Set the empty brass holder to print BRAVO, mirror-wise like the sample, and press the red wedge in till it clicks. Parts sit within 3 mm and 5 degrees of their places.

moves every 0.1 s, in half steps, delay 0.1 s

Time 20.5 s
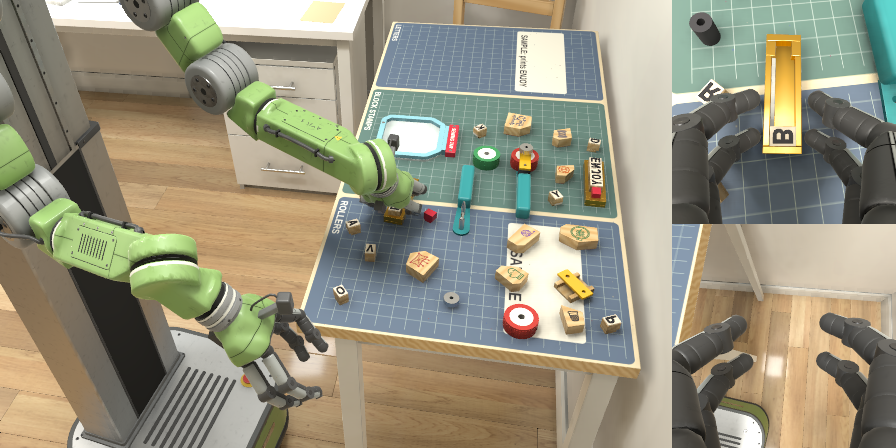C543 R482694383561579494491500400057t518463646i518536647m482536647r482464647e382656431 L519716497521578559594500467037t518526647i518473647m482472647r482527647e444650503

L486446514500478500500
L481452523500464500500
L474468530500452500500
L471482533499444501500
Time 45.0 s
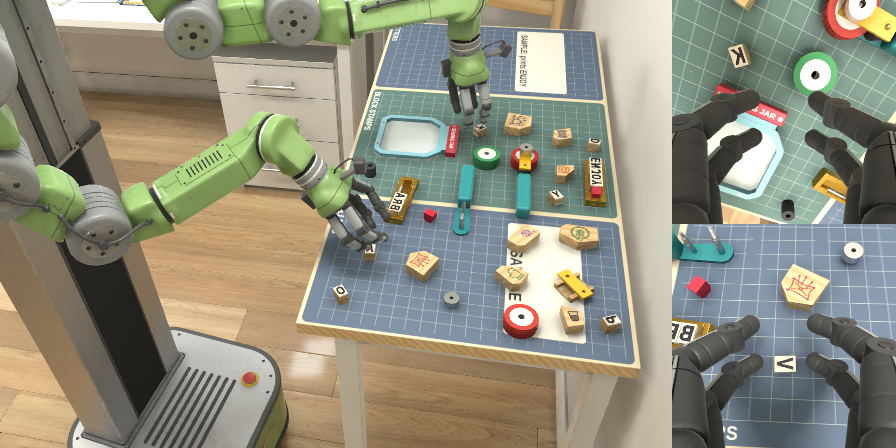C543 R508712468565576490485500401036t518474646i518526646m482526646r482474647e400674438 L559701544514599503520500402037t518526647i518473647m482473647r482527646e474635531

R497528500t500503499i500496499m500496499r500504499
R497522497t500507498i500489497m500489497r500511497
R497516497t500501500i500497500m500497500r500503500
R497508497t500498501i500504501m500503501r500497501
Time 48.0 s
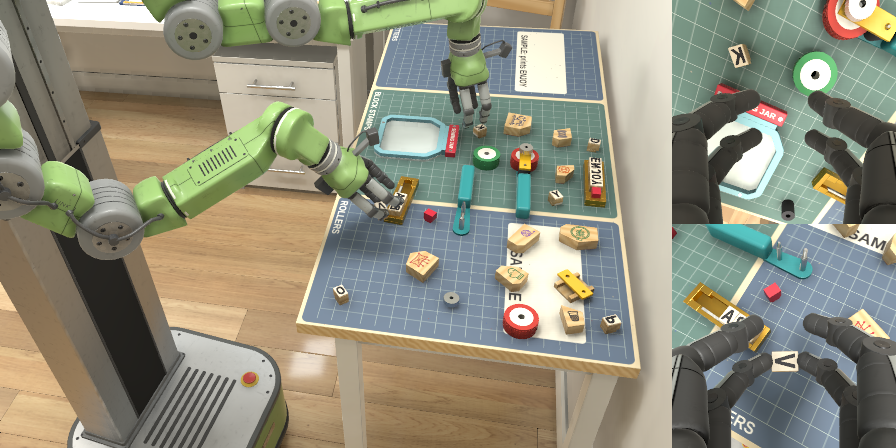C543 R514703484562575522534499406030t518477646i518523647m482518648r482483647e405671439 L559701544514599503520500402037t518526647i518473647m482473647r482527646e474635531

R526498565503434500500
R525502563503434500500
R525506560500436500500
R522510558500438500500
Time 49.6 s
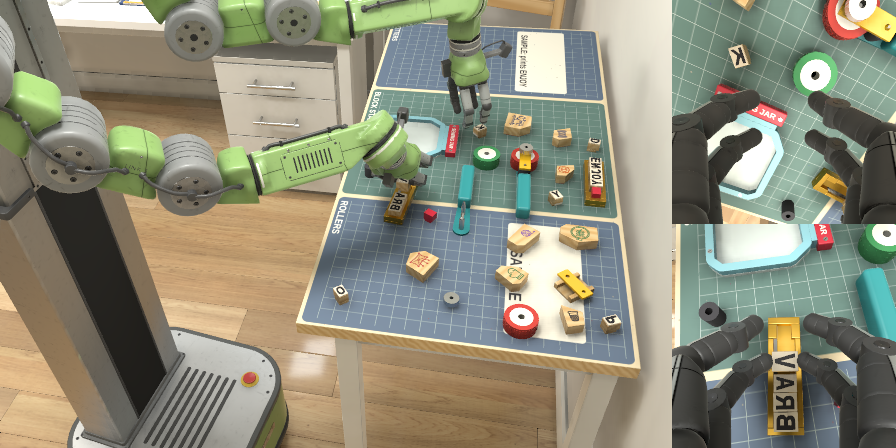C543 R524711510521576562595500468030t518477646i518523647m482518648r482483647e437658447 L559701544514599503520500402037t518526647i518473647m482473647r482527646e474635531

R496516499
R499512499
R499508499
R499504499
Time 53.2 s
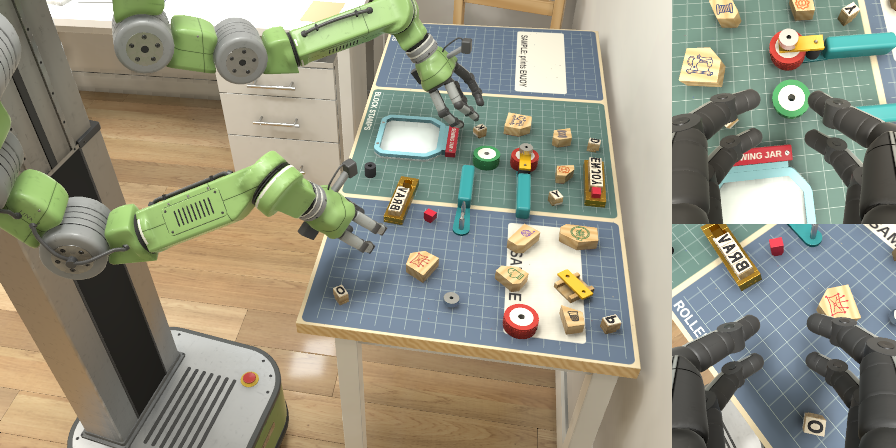C543 R502703460552576540561500421036t518474646i518526647m482527647r482474647e395673430 L558699542559579480469500405037t518526647i518473647m482473647r482527646e447653532

R464518426499526501500
R472524445499520501500
R481528462500514500500
R488518480
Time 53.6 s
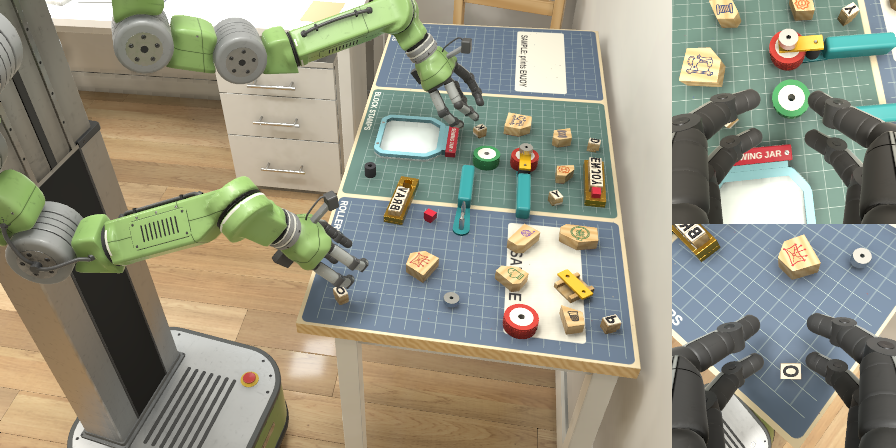C543 R495708446557576531547500412036t518474646i518526647m482527647r482474647e384674430 L558699542559579480469500405037t518526647i518473647m482473647r482527646e447653532

R496506493
hold
hold
R499516499t500502500i500497500m500497500r500503500
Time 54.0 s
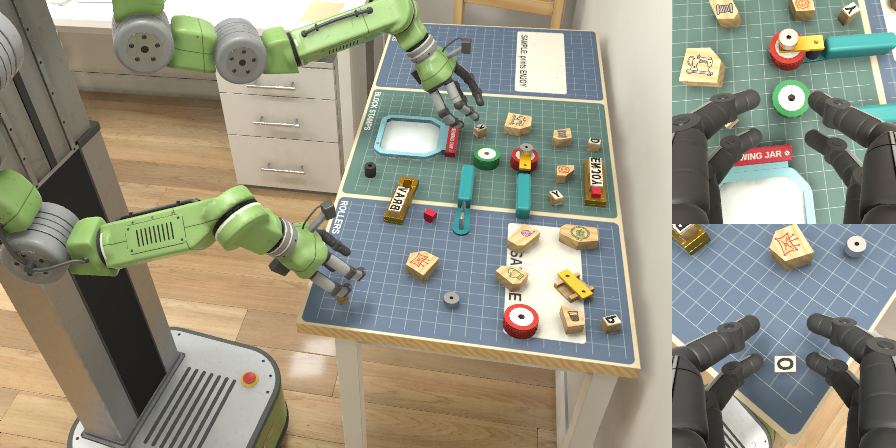C543 R494709445558576530545500411036t518474646i518526647m482527647r482474647e382674430 L558699542559579480469500405037t518526647i518473647m482473647r482527646e447653532

R499532499i500496499m500496499r500504499
R497534497t500507498i500490497m500489497r500510497
R496528499t500501500i500498500m500497500r500502500
R497522500t500505499i500492498m500492498r500508498
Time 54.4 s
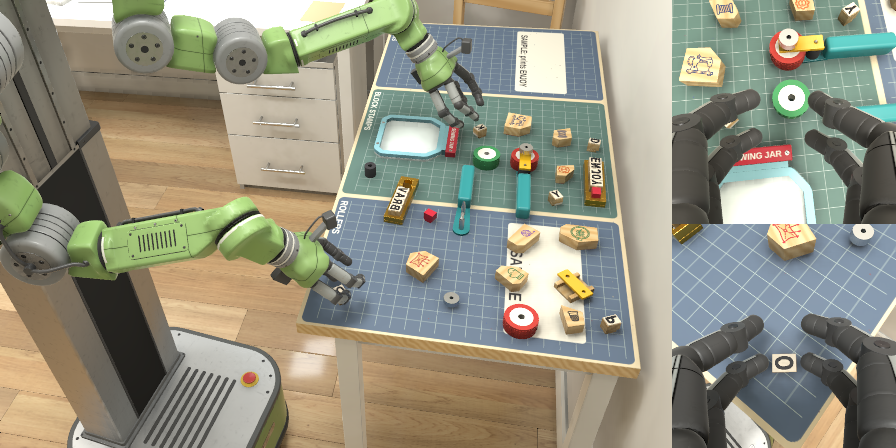C543 R495715444558576530546500411026t518478645i518520645m482520645r482480645e381675430 L558699542559579480469500405037t518526647i518473647m482473647r482527646e447654532

R497516500t500498501i500504501m500504501r500496501
R497508500i500504501m500504501r500496501
Rm500505502r500495502
Rm500502501r500498501
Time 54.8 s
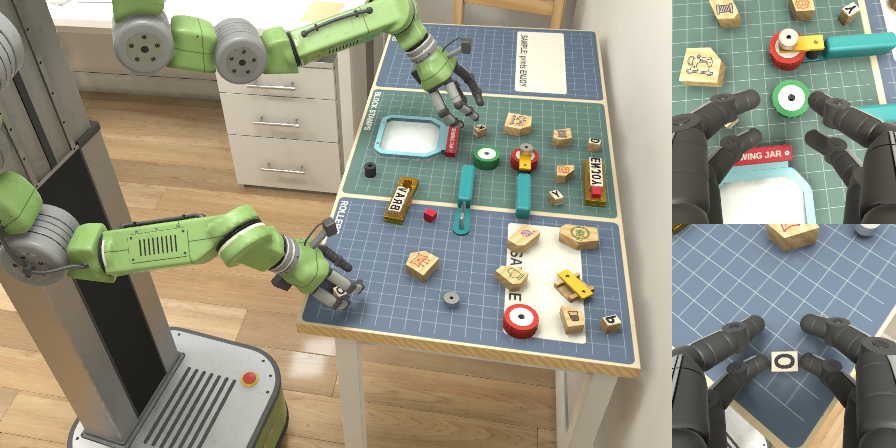C543 R494718445558576530545500411030t518477646i518523646m482523647r482477647e381675430 L558699542559579480469500405037t518526647i518473647m482473647r482527646e447654532

R499498499
Rm500495500r500504500
hold
Rm500495500r500504500
Rm500495499r500505500
Rr500505500
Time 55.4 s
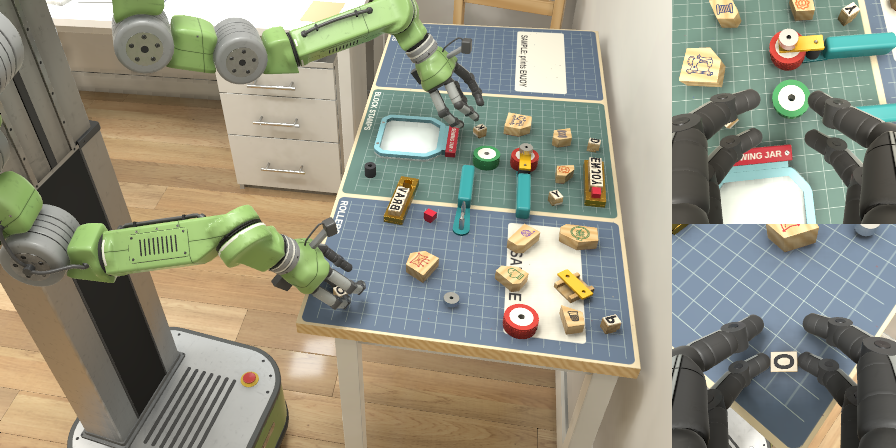C543 R494718445558576530545500411030t518477646i518523646m482519647r482480647e381675430 L558699542559579480469500405037t518526647i518473647m482473647r482527646e447653532

Rm500495499
Rr500505499
Rm500495500r500506499
Rr500507498
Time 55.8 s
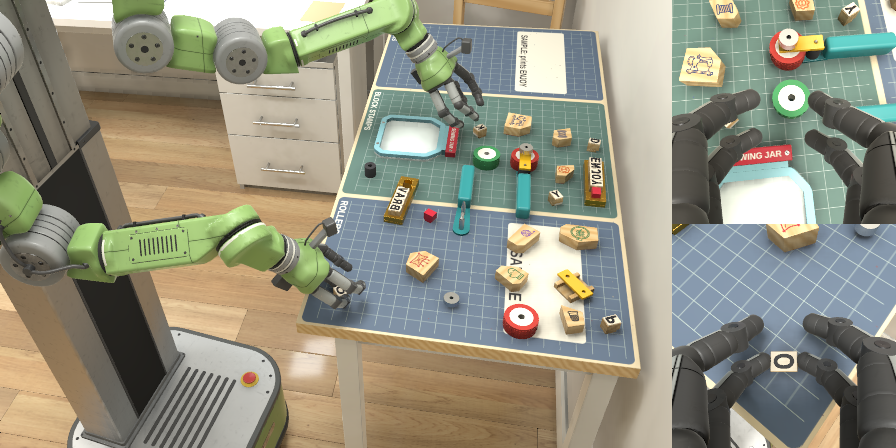C543 R494718445558576530545500411030t518477646i518523646m482518647r482481648e381675430 L558699542559579480469500405037t518526647i518473647m482473647r482527646e447653532

Rm500494499r500508498
Rm500492497
hold
hold
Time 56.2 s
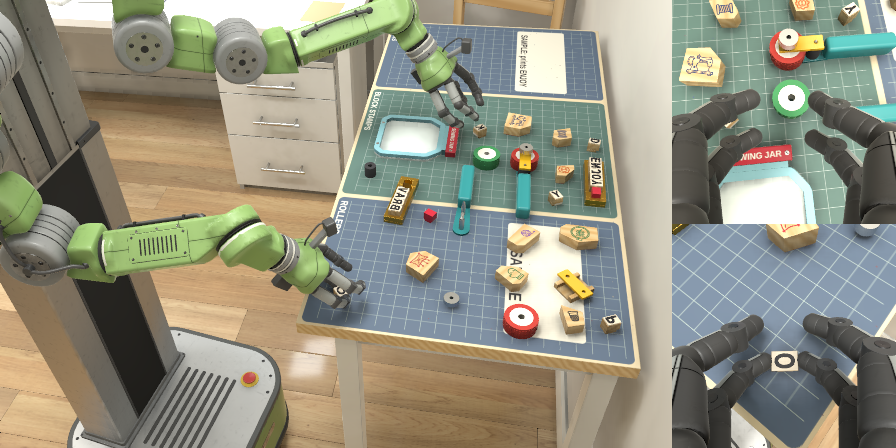C543 R494718445558576530545500411030t518477646i518523646m482518648r482482648e381675430 L558699542559579480469500405037t518526647i518473647m482473647r482527646e447653532

R499482501
R501462504
R507448518500494500500
R515446539499488501500
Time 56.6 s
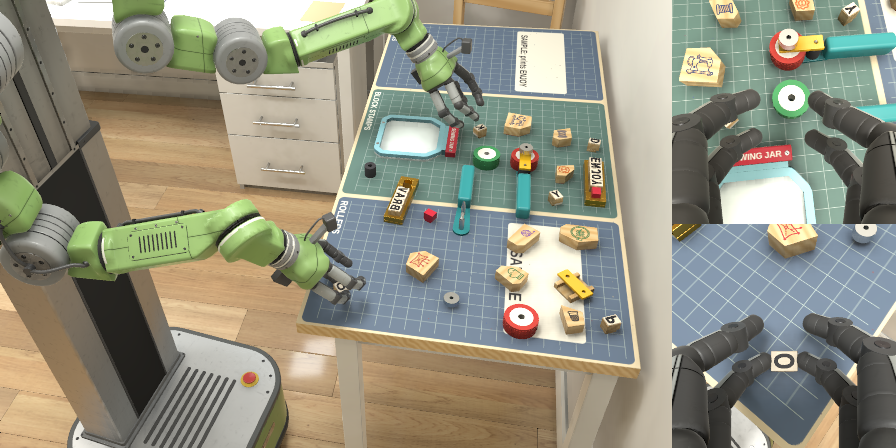C543 R495715445558576530545500411030t518477646i518523646m482518648r482482648e381675430 L558699542559579480469500405037t518526647i518473647m482473647r482527646e447653532

R528450563500480500500
R539462583500472500500
R542476594500468500500
R544484596500468500500
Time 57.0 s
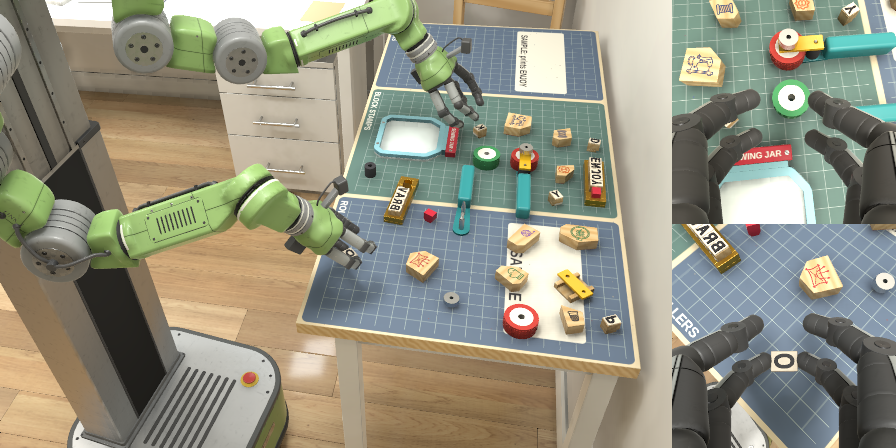C543 R500705458553576537557500418030t518477646i518523646m482518648r482482648e391673430 L558699542559579480469500405037t518526647i518473647m482473647r482527646e447654532

R542492597501468499500
R542496597501468499500
R542498597500468500500
R542500597500468500500
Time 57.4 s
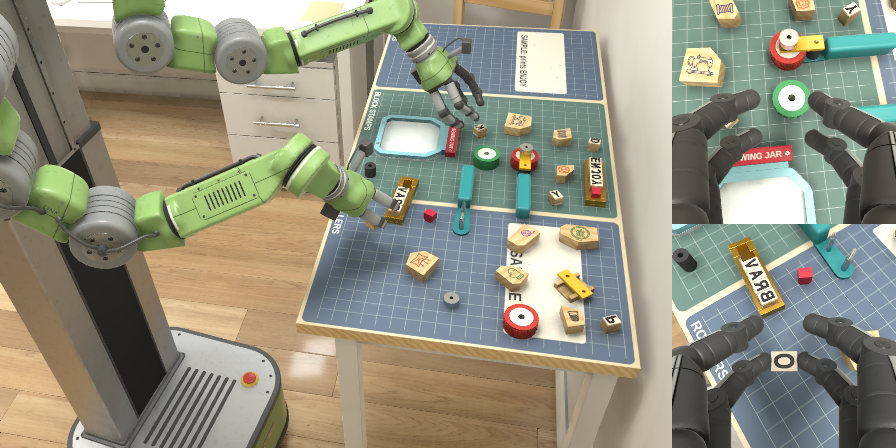C543 R510703479543576548575499433030t518477646i518523646m482518648r482482648e408670434 L558699542559579480469500405037t518526647i518473647m482473647r482527646e447654532

R542502597503468500500
R542508594503468500500
R540512589500470500500
R537516580500474500500
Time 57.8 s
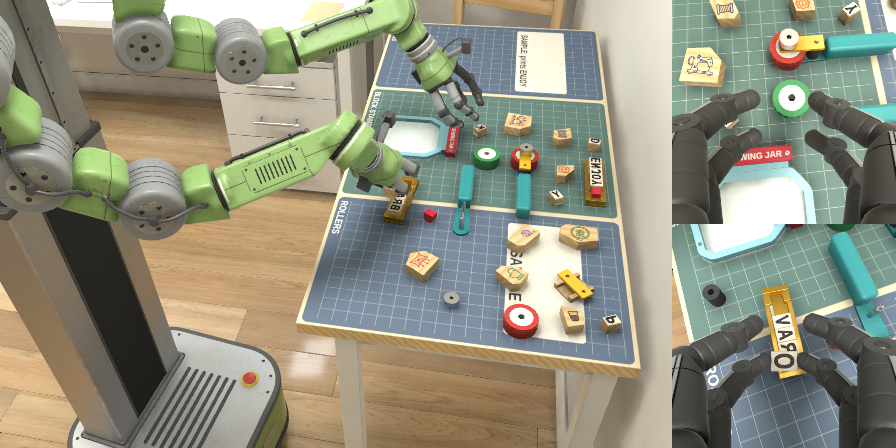C543 R520704502529576558589500455030t518477646i518523646m482518648r482482648e430660444 L558699542559579481469500405037t518526647i518473647m482473647r482527646e447654532

R526522559501480499500
R516526538501486499500
R506518517
hold
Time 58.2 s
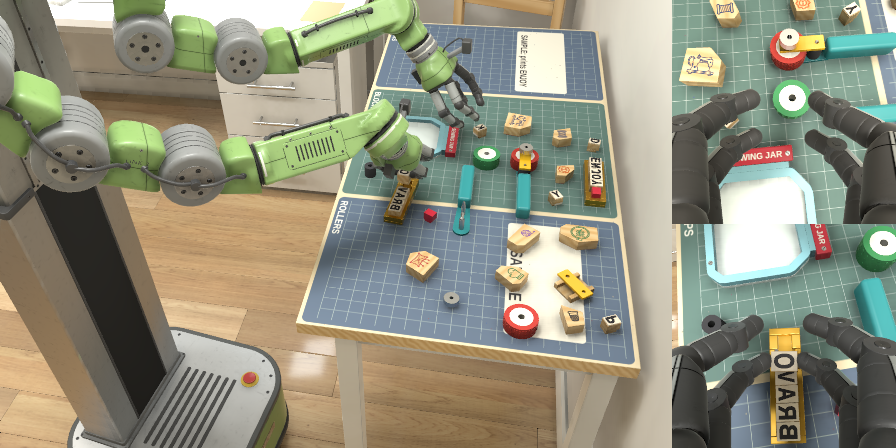C543 R525709514521576561594500467030t518477646i518523646m482518648r482482648e439654449 L558699542559579480469500405037t518526647i518473647m482473647r482527646e447654532

R497500497
hold
hold
R497508497
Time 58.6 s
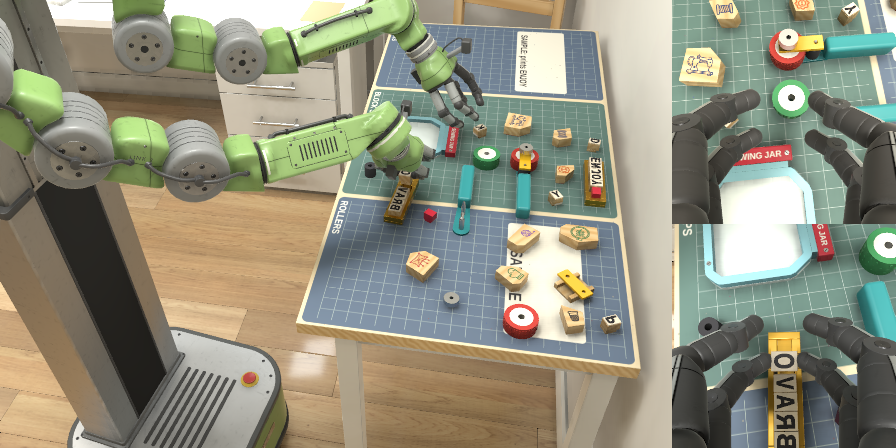C543 R525709514521576561595500467030t518477646i518523646m482518648r482482648e440653450 L558699542559579480469500405037t518526647i518473647m482473647r482527646e447654532

R497516497
R496518496
R497516497
R496512499
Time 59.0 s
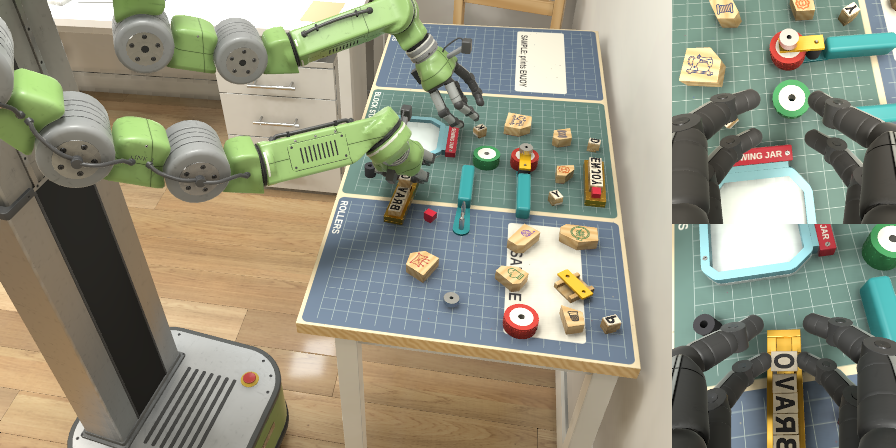C543 R525712514521576561595500467030t518477646i518523646m482518648r482482648e440654450 L558699542559579480469500405037t518526647i518473647m482473647r482527646e447654532

R497506500
R499504499
R499504499
R497504497
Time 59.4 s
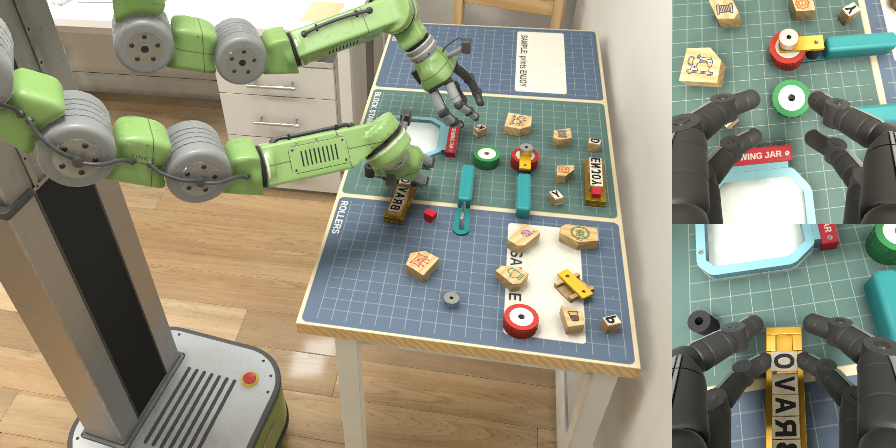C543 R525715514521576561595500467030t518477646i518523646m482518647r482482648e440654450 L558699542559579480469500405037t518526647i518473647m482473647r482527646e447654532

R497504497
R497502494
R497502494
R497502497
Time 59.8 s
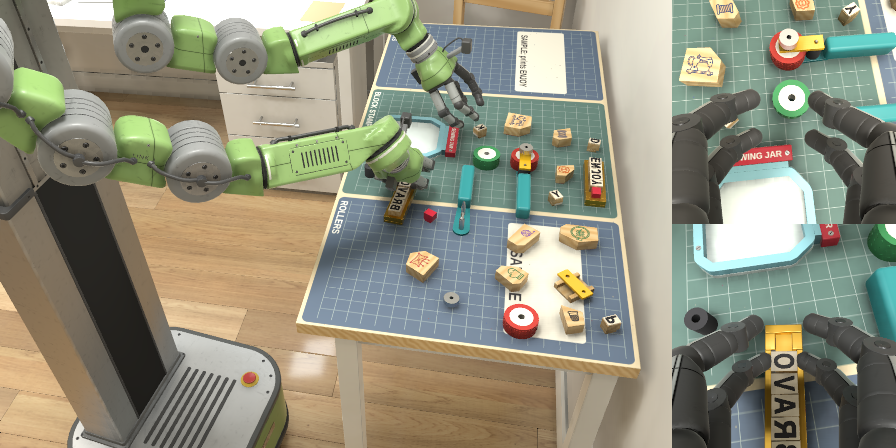C543 R525716514521576561595500467030t518477646i518523646m482518648r482482648e440654450 L558699542559579480469500405037t518526647i518473647m482473647r482527646e447654532

R497504497
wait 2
Rm500497499r500506498
Rm500499500r500502500
Rm500501500r500499500
Rt500498500i500502500m500501500
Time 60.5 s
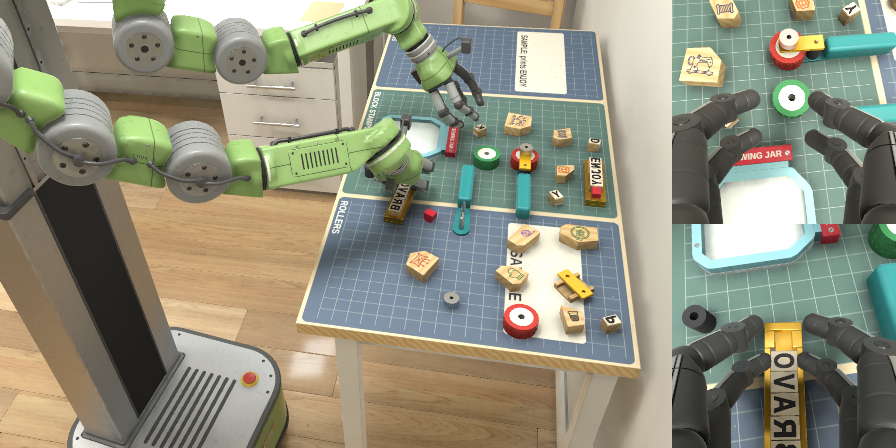C543 R525717513521576561594500467031t518476646i518523646m482519648r482481648e440654450 L558699542559579480469500405037t518526647i518473647m482473647r482527646e447654532

Rt500497500i500503500m500502500r500498500
Rt500497500i500504500m500502500r500497500
Rt500497500m500504500r500496500
Rt500499500i500501500r500495500
Rt500501500i500499500r500495500
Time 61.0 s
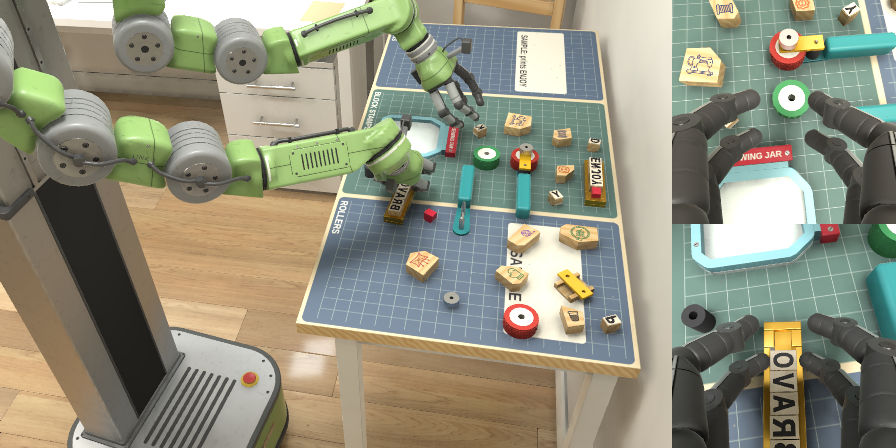C543 R525717513521576561594500467038t518473646i518527646m482522648r482478647e440654449 L558699542559579480469500405037t518526647i518473647m482473647r482527646e447654532

Rm500502499r500496500
R497492500m500504499r500496499
R496478499r500498499
R494464494
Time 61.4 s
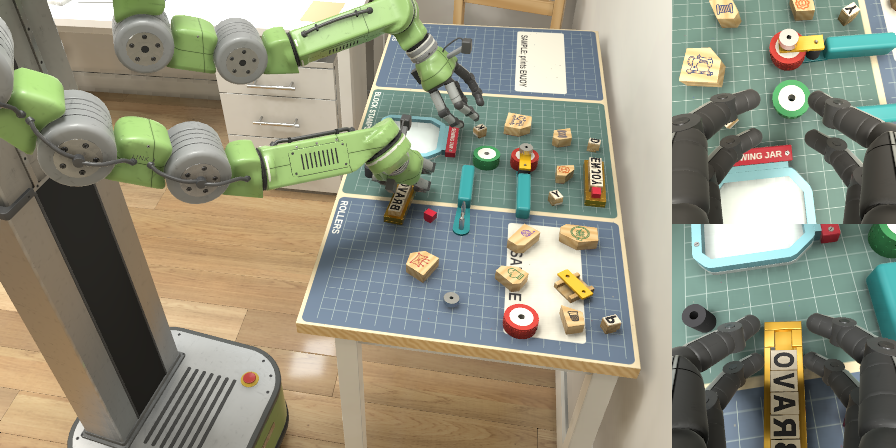C543 R525716513521576561595500467036t518474646i518526646m482525647r482474647e440654450 L558699542559579480469500405037t518526647i518473647m482473647r482527646e447654532

R486452483m500501500
R473446468500498500500i500501500
R455454446e454534470
R442466427497500500500e444542463 L494498494
